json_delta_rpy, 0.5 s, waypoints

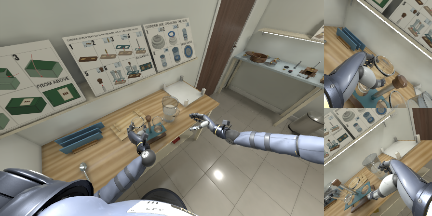R 544 -88 225, -4 93 -37, 100 4 0, 89, tips 15 -5 124, 21 99 125, 4 98 125, -12 99 122, -27 95 107. L 455 223 217, 94 5 -34, 5 -100 0, 60, tips 15 -14 124, 21 -91 127, 4 -87 126, -12 -87 121, -28 -88 109. Base. Head 11 48. Camera 128 15 778, 66 13 -74, 20 -98 0

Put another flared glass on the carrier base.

{"right": {"position": {"x": -0.3, "y": 0.1, "z": 0.1}, "rotation": {"roll": 0.0, "pitch": 0.0, "yaw": 0.1}, "thumb": {"thumb_x": 0.1, "thumb_y": -0.1, "thumb_z": 0.0}, "index": {"index_x": -0.1, "index_y": -0.6, "index_z": 0.0}, "middle": {"middle_x": 0.1, "middle_y": 0.2, "middle_z": 0.0}, "ring": {"ring_x": 0.1, "ring_y": -0.6, "ring_z": -0.1}, "little": {"little_x": -0.7, "little_y": 3.4, "little_z": -1.9}}, "left": {"position": {"x": 0.0, "y": -5.0, "z": -24.6}, "rotation": {"roll": -0.2, "pitch": 0.9, "yaw": 0.0}, "grip": 0.47, "thumb": {"thumb_x": 2.0, "thumb_y": -17.0, "thumb_z": -3.0}, "index": {"index_x": 0.1, "index_y": 1.6, "index_z": 0.2}, "middle": {"middle_x": 0.7, "middle_y": 15.3, "middle_z": -3.0}, "ring": {"ring_x": 0.0, "ring_y": 0.2, "ring_z": 0.0}}}
